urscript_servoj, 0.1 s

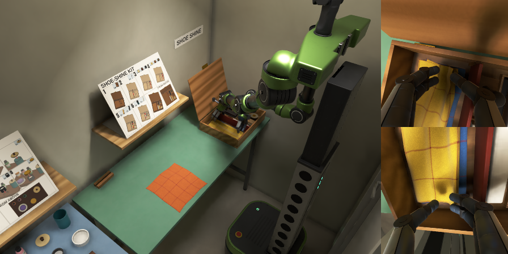R joints 8 -7 92 50 -94 81, 407 -156 901, -1 19 -98, 1 -98 -19, 20, tips 0 -19 145, 12 18 147, -12 17 147. L joints -39 40 28 13 -35 120, 609 -157 903, 32 23 -92, 16 -97 -19, 20, tips 0 19 145, 12 -18 146, -12 -18 147. Torso joints 808. Base. Camera -289 1229 2240, 47 -59 -66, -78 -63 0
servoj([0.1381, -0.1206, 1.6107, 0.8741, -1.6394, 1.4141]) # right
rq_move(215) # right
set_thumb([0.000, -0.019, 0.145]) # right
set_index([0.012, 0.018, 0.147]) # right
set_middle([-0.012, 0.017, 0.147]) # right
servoj([-0.6800, 0.6947, 0.4908, 0.2278, -0.6102, 2.0995]) # left
rq_move(215) # left
set_thumb([0.000, 0.019, 0.145]) # left
set_index([0.012, -0.018, 0.146]) # left
set_middle([-0.012, -0.018, 0.147]) # left
set_torso([0.808])
set_base([0.000, 0.000, 0.0000])

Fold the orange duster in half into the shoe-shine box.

servoj([0.1405, -0.1216, 1.6198, 0.8745, -1.6457, 1.4185]) # right
rq_move(211) # right
set_thumb([0.000, -0.021, 0.146]) # right
set_index([0.012, 0.019, 0.147]) # right
set_middle([-0.012, 0.019, 0.147]) # right
servoj([-0.6820, 0.6898, 0.5050, 0.2230, -0.6198, 2.1062]) # left
rq_move(211) # left
set_thumb([0.000, 0.020, 0.145]) # left
set_index([0.012, -0.019, 0.147]) # left
set_middle([-0.012, -0.019, 0.147]) # left
